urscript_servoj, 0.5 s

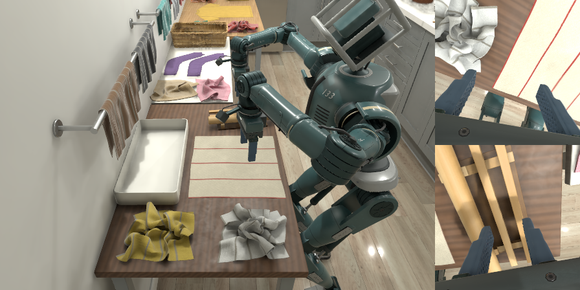R joints 116 73 -107 118 -80 93 -140, 383 -324 129, 1 0 -100, 7 -100 0, 38. L joints 125 52 -101 114 -64 97 -107, 380 208 224, 1 0 -100, 19 -98 0, 78. Torso joints 298. Base. Camera 457 972 819, 1 -80 -61, -100 0 -2
servoj([2.0186, 1.2672, -1.8640, 2.0532, -1.3964, 1.6214, -2.4444]) # right
rq_move(166) # right
servoj([2.1857, 0.9016, -1.7693, 1.9886, -1.1174, 1.6846, -1.8746]) # left
rq_move(75) # left
set_torso([0.298])
set_base([0.000, 0.000, 0.0000])

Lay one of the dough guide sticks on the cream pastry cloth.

servoj([1.8950, 1.3399, -1.9165, 2.0803, -1.5225, 1.5008, -2.5227]) # right
rq_move(183) # right
servoj([2.2399, 1.2494, -1.7554, 2.2634, -1.1198, 1.7853, -1.7736]) # left
rq_move(110) # left
